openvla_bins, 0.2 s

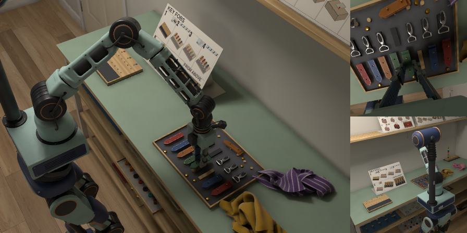R 95 164 1652, 1 69 72, 58 59 -57, 24. Base. Camera 2211, 0 -69 -72

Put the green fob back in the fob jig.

128 123 123 128 128 128 35 128 128 128
